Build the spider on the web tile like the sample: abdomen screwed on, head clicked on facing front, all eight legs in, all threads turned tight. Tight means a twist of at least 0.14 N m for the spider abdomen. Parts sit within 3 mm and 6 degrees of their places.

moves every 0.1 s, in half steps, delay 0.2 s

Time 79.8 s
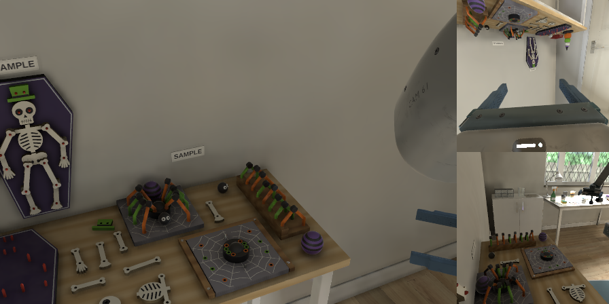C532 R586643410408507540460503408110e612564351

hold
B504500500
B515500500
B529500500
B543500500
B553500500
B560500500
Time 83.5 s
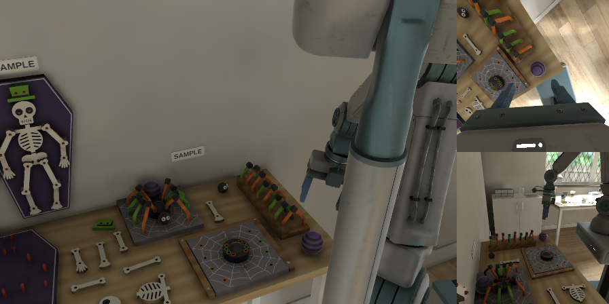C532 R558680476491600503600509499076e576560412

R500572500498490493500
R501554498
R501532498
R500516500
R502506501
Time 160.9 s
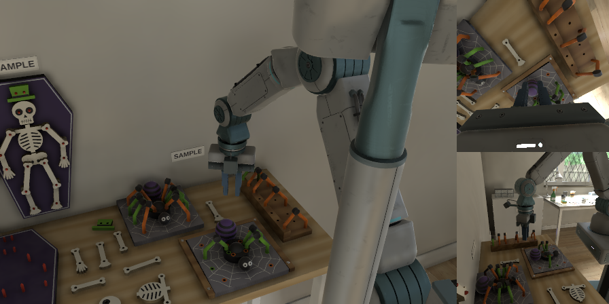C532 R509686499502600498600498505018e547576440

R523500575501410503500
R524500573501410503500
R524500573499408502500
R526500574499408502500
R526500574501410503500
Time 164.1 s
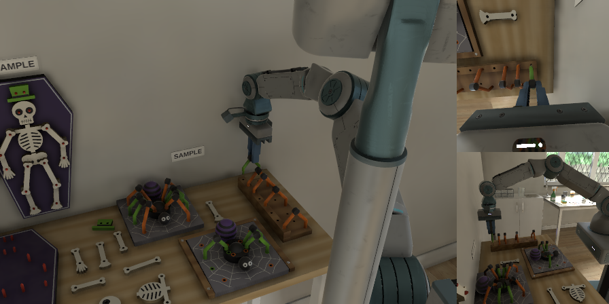C532 R524687544500600500459500591013e564605469

R481436435498558499500
R478468417498578499500
R475492407500588500500
R474500403500590500500
R474500403498592499500
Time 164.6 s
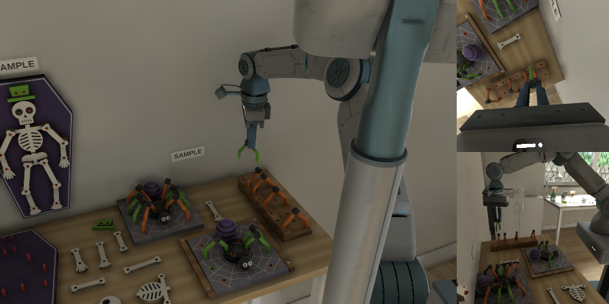C532 R519673526500600500519500598013e562587455

R474500403498592499500
R474500405498592499500
R474500405500592500500
R475500405500592500500
R475500405500592500500
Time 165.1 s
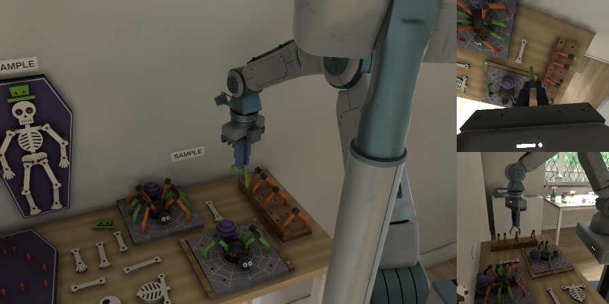C532 R513673503501600500580499560013e555572437

R474500405498592499500
R474500405500592500500
R475500405500592500500
R475498405500592500500
R475506405500590500500
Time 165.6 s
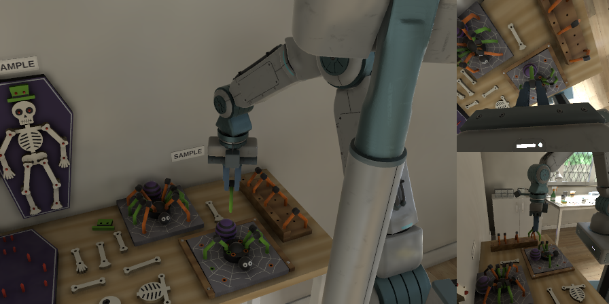C532 R506673478501600501598499481013e550564420

R476524410500586500500
R480546428500570500500
R489568460500540500500
R496578488
R501570498e476522542
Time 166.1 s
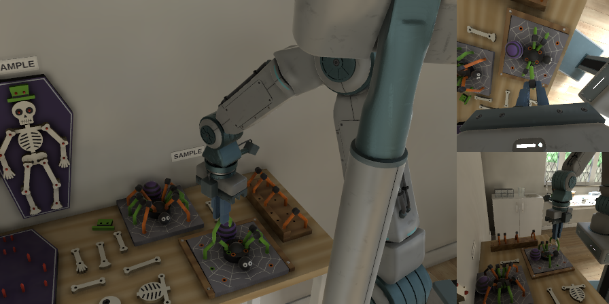C532 R500681459502600501567499426013e546563413

R500550500
R502530501
R500516500
R500510500
R500506500
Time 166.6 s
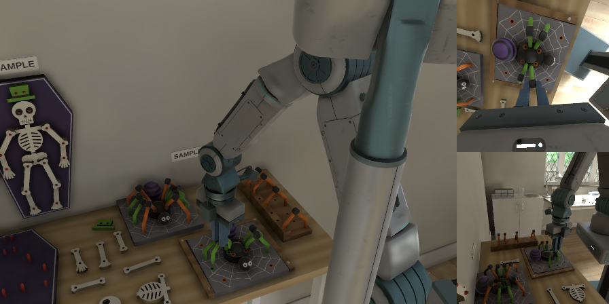C532 R500693459502600501567499425013e541567420

R500504500
hold
hold
R500500500500502500500
R499502502498502499500
R497506501496502499500
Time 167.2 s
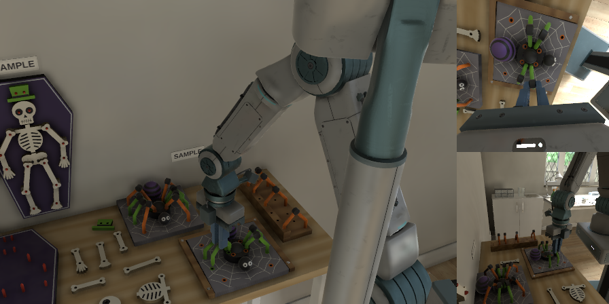C532 R500694459502600501567499425013e540567421

R497508501
R497508501
R500506500
R502506501
R502508501
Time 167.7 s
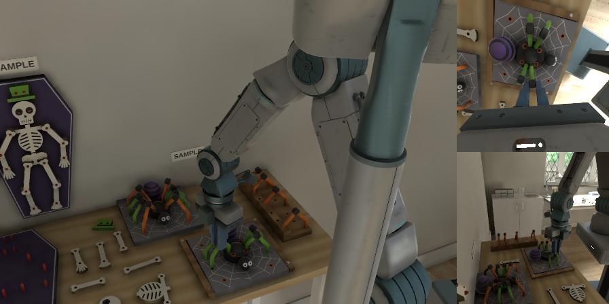C532 R500696459502600499566498425013e539568422

R500510500
R500510500
R500508500
R500506500
R500506500
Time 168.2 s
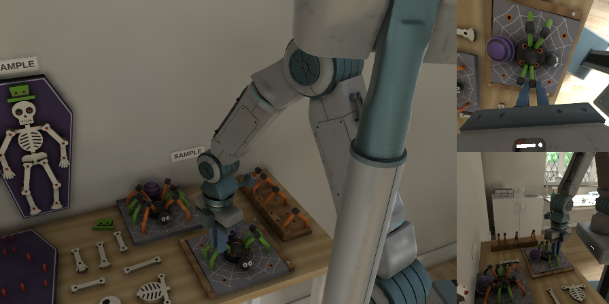C532 R500699459502600499566498425012e538569424

hold
hold
R500500500
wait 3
R500500500500500500510
R500500500500500500504
hold
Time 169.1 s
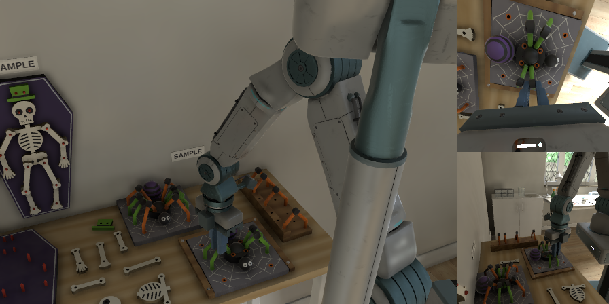C532 R500699459502600499566498425012e538569424

hold
hold
R500498500
R502490501
R502466501
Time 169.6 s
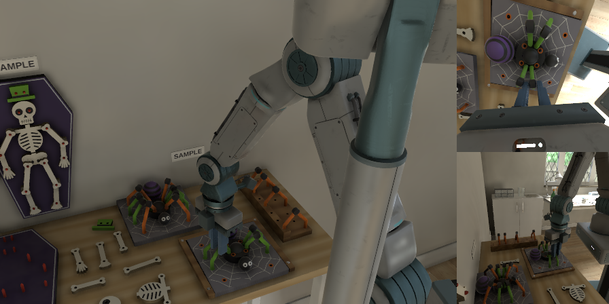C532 R500699459502600499566498425016e538569424

R506446502500494500500
R517438511501472498500
R533448521500446494500
R546470530499426491500
R553490535499414491500
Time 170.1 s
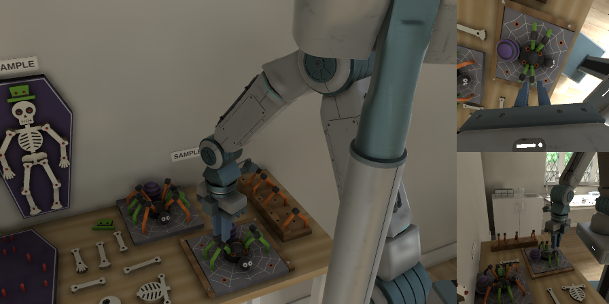C532 R505686462505600500583496444016e545565418

R555500535497408490500
R557500536498408489500
R557500536496410488500
R555500535494410487500
R555500535492408486500
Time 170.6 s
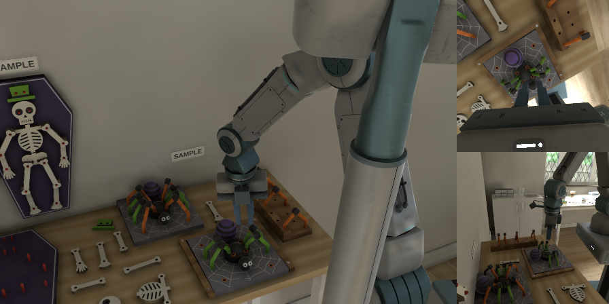C532 R518686470512599504598488514016e551564421

R555500535490408486500
R557500536490410486500
R557500536489410483500
R555498535487410482500
R555498535485412482500
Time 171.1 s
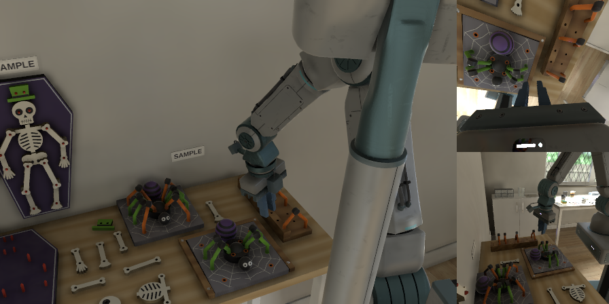C532 R533686480520598508555482582016e557565425

R557500536485412484500
R555502535483412483500
R551506534484416481500e530510524
R545514529485428484500e524512526
R529530519489456489500e512516530
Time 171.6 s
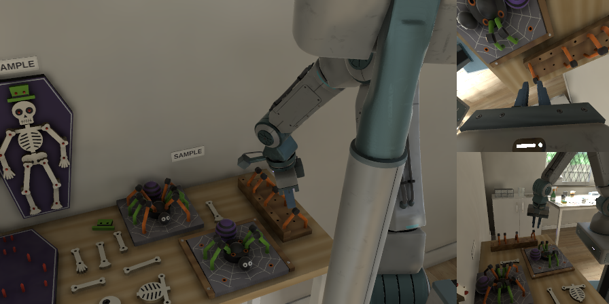C532 R547686489527595512478494597016e564567429

R512542507496482494500
R500540500
R499528497
R500518500
R500510500
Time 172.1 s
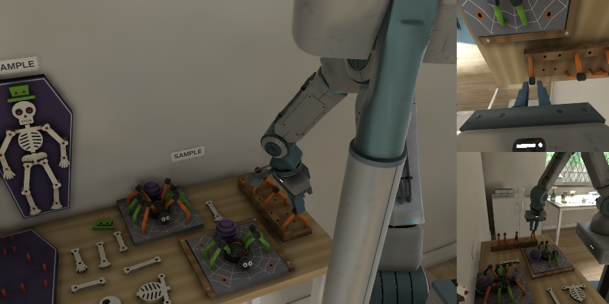C532 R551695491530595513459501591016e564571436

R500504500
R500502500
hold
hold
hold
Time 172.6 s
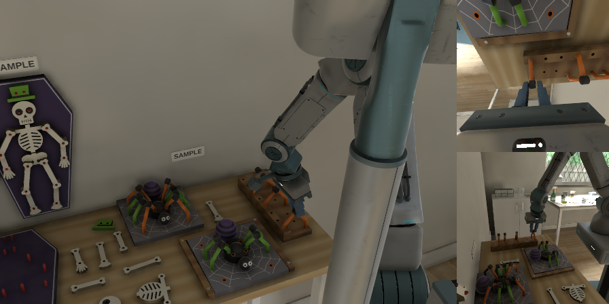C532 R551696491530595513459500591016e564572438

R501500498499498502483
hold
R500500500500500500500
hold
hold
R500496500
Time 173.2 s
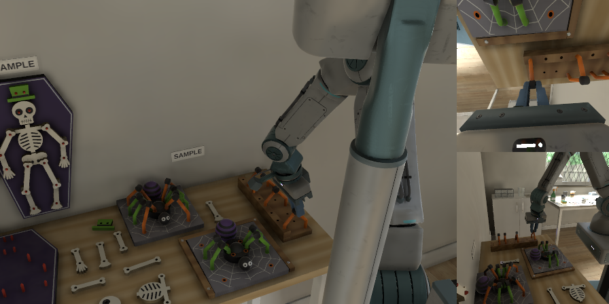C532 R551696491529595513458500591012e564572437

R500488500
R500464500
R500438500
R503410499
R495398492500506500500
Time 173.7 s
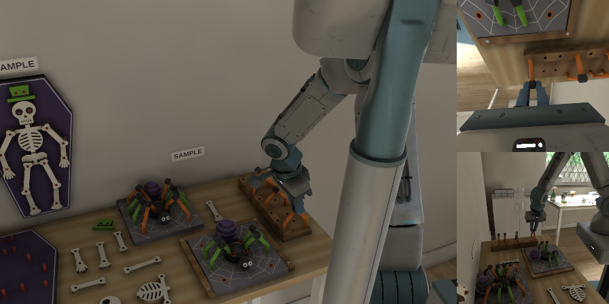C532 R551689491529595513458500591012e565569433

R470410465499530502500
R443436434499556504500
R422466411499574502500
R415492400498584499500
R415518400499584497500
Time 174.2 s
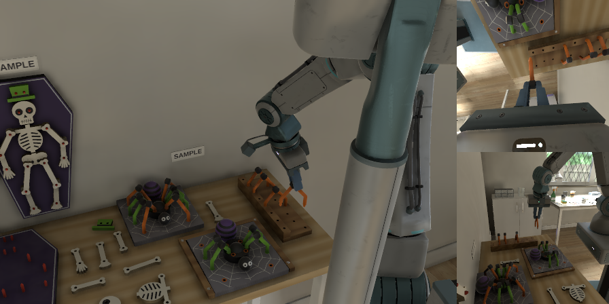C532 R543670482530595506484499599012e563562418

R426538413500574496500
R454566445499546497500
R482584479498520499500
R497578497
R500556500
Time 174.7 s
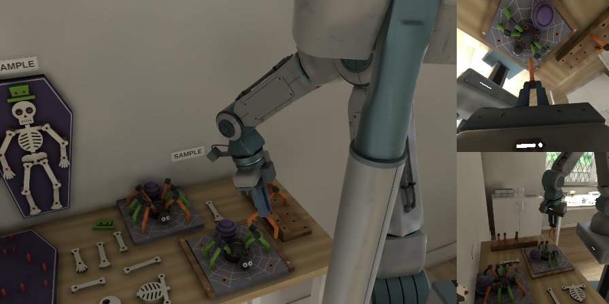C532 R525679462530595488541499591012e555566425

R501534498
R500520500
R500512500
R500508500
hold
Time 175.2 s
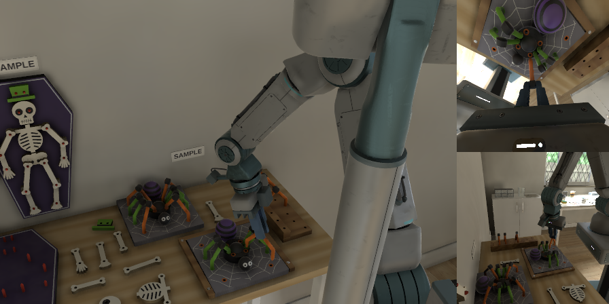C532 R525691462530595487541499591012e552569431

R500502500
hold
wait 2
R500502500
R498506499
R498508499
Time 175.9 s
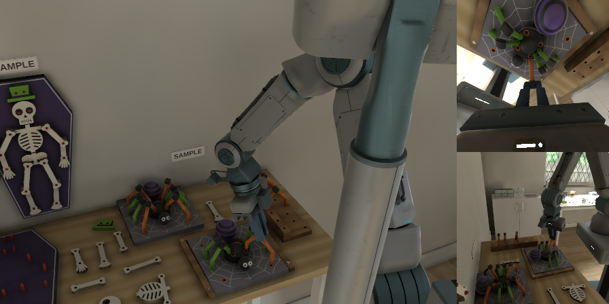C532 R525692462530595487541499591012e552570432

R498508499
R500508500
R500508500
R500508500
R500508500
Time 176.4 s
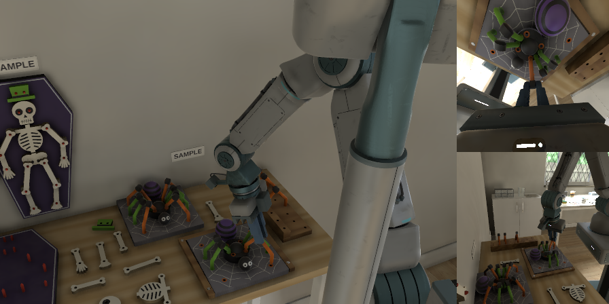C532 R525694462530595487541499591012e551571433

R500508500
R500508500
R500508500
R500506500
hold
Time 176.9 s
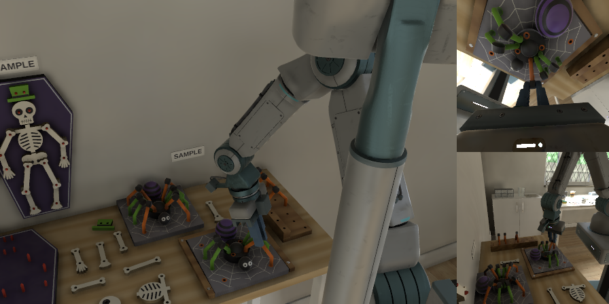C532 R525696462530595488541499591012e550572435

R500500500
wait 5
R500500500500502500510
R500500500502502501506
hold
hold
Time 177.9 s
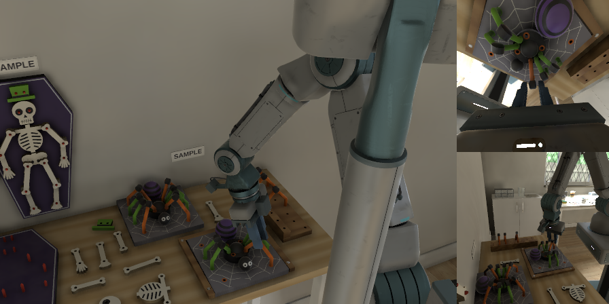C532 R525696462530595488542498591018e550572435

hold
R500496500
R501486498
R502466501500498500500
R504452512499494502500
R513452541497482509500
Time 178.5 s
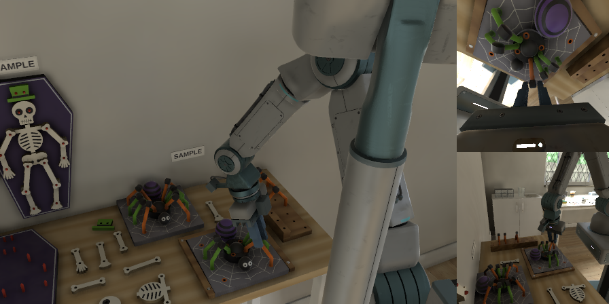C532 R525693462530595488542498591018e551570432

R521464574494466515500
R529482600494454521500
R530496614497448525500
R533500619500446523500
R534500620501444522500
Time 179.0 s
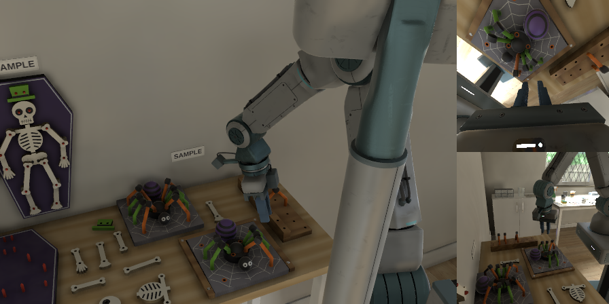C532 R530685478521597491517505598018e561570434

R533500617503444520500
R530504609505448521500
R525516588504458517500
R519528563505470510500
R507536533504484506500
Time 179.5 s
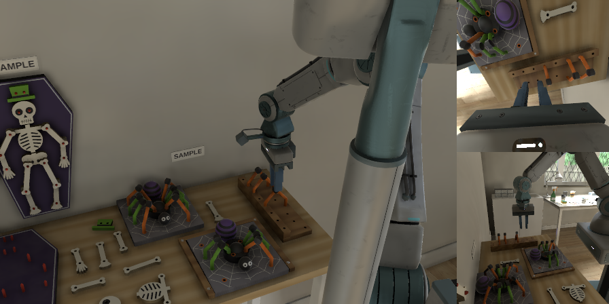C532 R538686508504600498469503595018e575579447

R501536509
R498532499
R498526499500500500500
R500518500
R502510501
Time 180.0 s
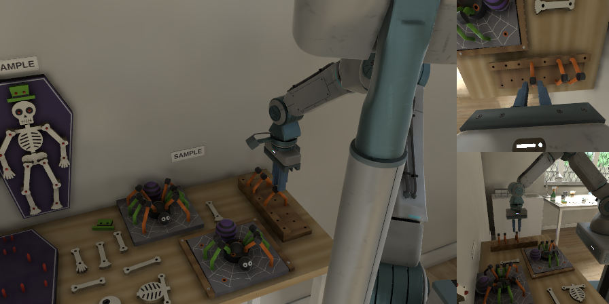C532 R540695514500600500459500591018e576584453

R500504500
R500502500
hold
hold
R500500500500500500481
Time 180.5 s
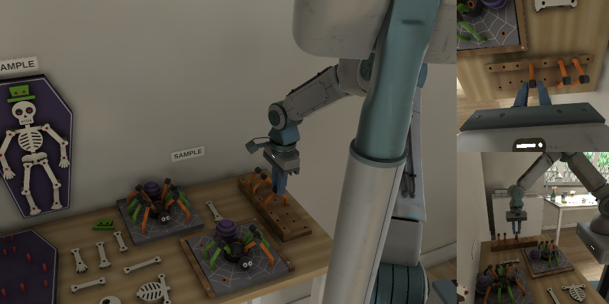C532 R540697514500600500459500591018e576585453

hold
hold
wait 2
R500498500
R500494500
R500474500
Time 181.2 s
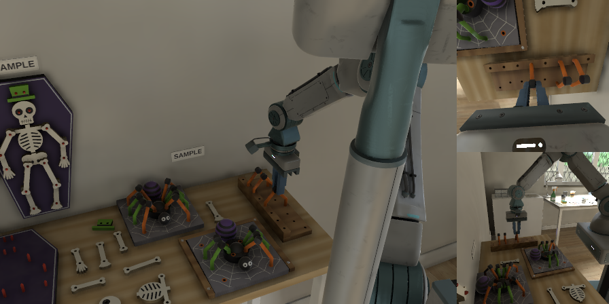C532 R540697514500600500459500591012e576585453

R500448500
R501418498
R499396497500498500500
R482400474500482500500
R458424442500462500500
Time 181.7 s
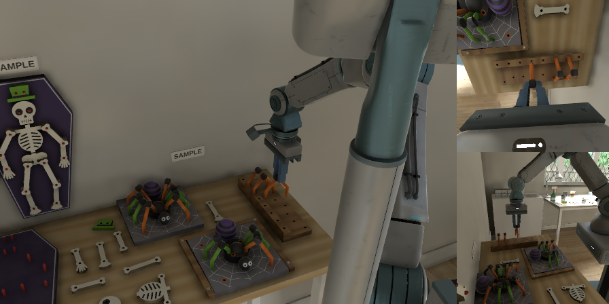C532 R540678513500600500458500591012e577578446

R435458412501444498500e494464449
R424484395500432500500e491470456
R424508395498430499500
R428526401498434499500
R447554429500454500500
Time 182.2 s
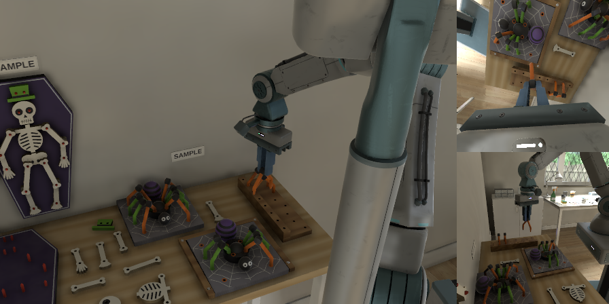C532 R522671490501600500417500556012e574569434

R477578466499478502500
R495582490499494502500
R500566500
R500542500500500500500
R500524500
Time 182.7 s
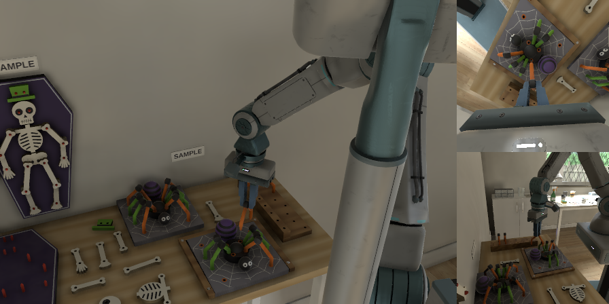C532 R517688483500600500409500542012e571573440

R502514501
R500508500
R500504500
R500504500
R500502500
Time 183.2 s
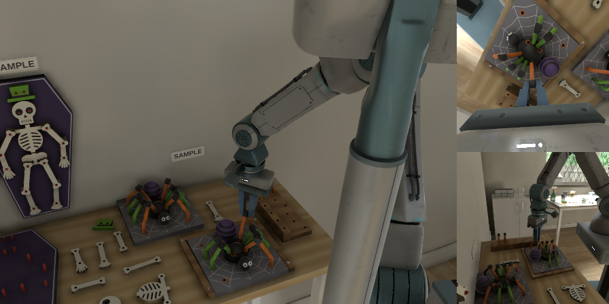C532 R517692483500600500409500542012e570575443

hold
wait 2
R501504498
R501506496500502500500
R501508498
R500506500
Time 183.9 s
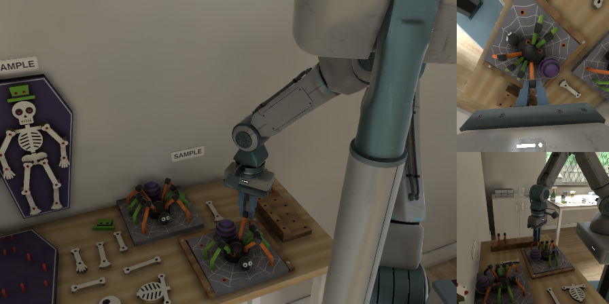C532 R517693482500600500409500542012e570575443

R500508500
R500508500
R500508500
R500508500
R500508500
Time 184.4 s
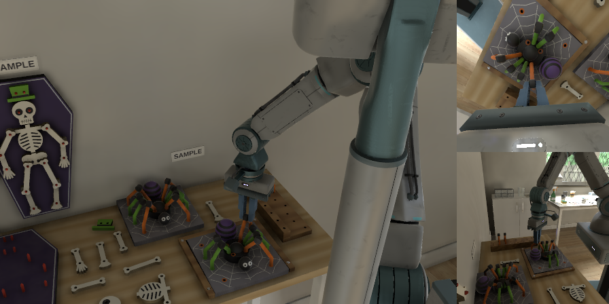C532 R517695482500600500410500543012e569576444

R500508500
R500508500
hold
hold
R500500500
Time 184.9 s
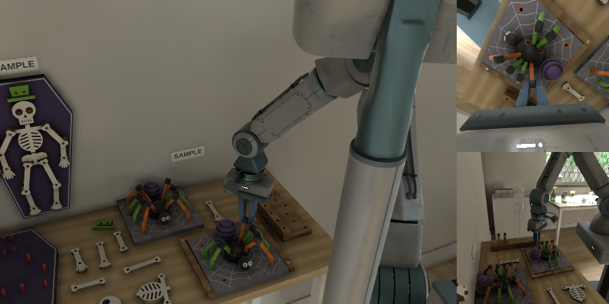C532 R517697482500600500410500543012e569577445

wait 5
R500500500500500500510
R500500500500500500506
hold
hold
R500498500
R500496500
R500482500
R501458503
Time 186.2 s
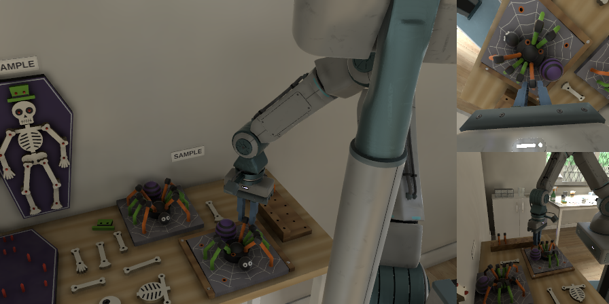C532 R517696482500600500410500543018e569577445

R507444522500508500500
R519452558500526500500
R529470594498540499500
R537488618498550499500
R539498625500554500500
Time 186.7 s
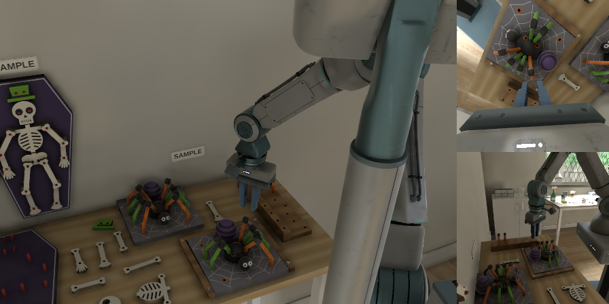C532 R521686493500600500417500556018e572576443

R540502628500554500500
R538504621500550500500
R533514606500546500500
R525526577503534499500
R511538538503516499500
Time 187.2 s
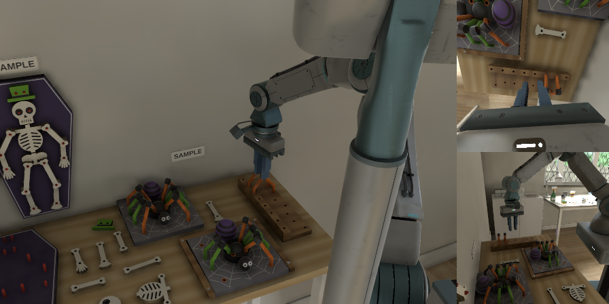C532 R531687524500600498451501587018e572589457

R502542511
R500536500500500500500
R500526500
R500516500
R500508500
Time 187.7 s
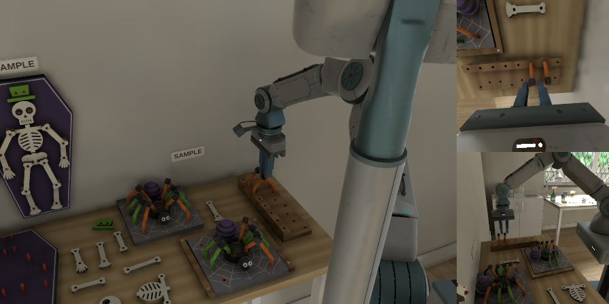C532 R532695529501600499458501591018e571595462

hold
R500502500
hold
hold
hold
R501500498500500500481
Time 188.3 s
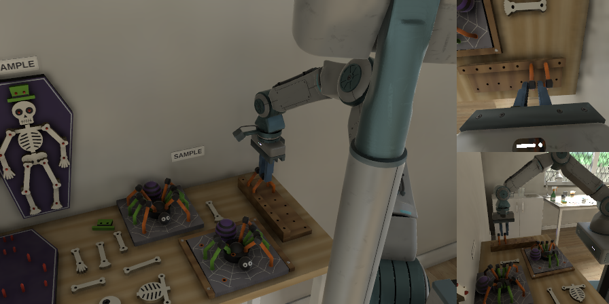C532 R532697529501600499458501591018e570596463

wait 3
R500498500
R500496500
R500482500
R500458500
R500428500
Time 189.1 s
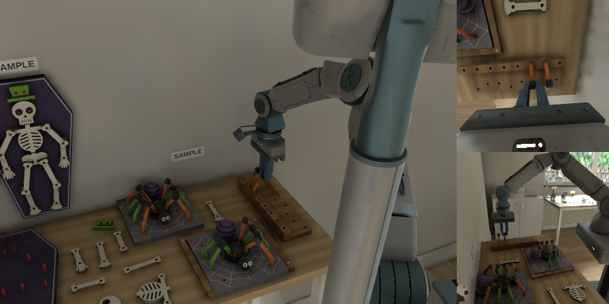C532 R532696529501600499458501591012e571595462

R501404498
R496400492500514500500
R488414481500540500500
R478442466500564500500
R473474458499580497500
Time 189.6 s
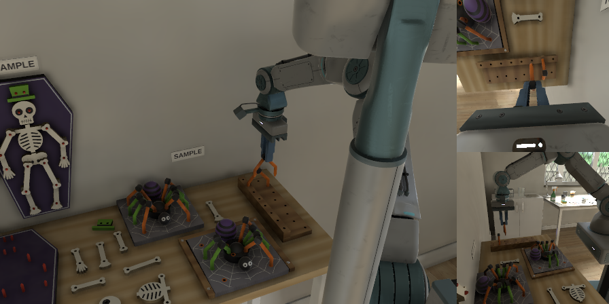C532 R532676528500600499465501594012e570585454

R470494455498590499500
R470502455500592500500e473474469
R471500453500592500500
R471500453500592500500
R471500453498592499500
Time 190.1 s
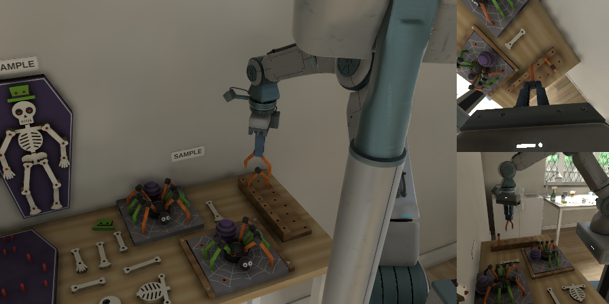C532 R525671517501600500538500593012e562577445

R472500453498592499500
R472500453500592500500
R470500455501592498500
R470500455500592500500
R471500453500592500500
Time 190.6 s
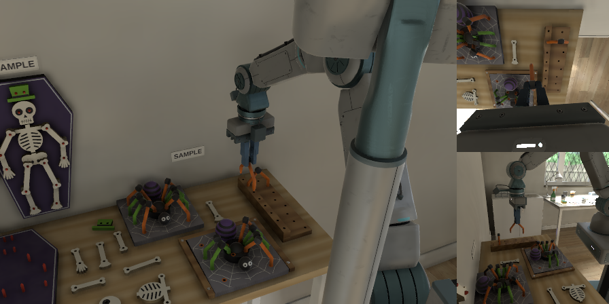C532 R517671505501600500594500534012e554571436

R472500453500592500500
R471500453498592499500
R470500455500592500500
R472500455500592500500
R472498453500592500500
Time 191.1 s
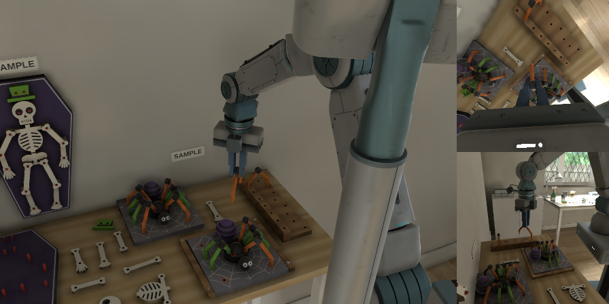C532 R509671493501600499589499454012e548568427

R472500453500594500500
R470500455501594498500
R471500453501592498500
R470508455500590500500
R472524455500588500500
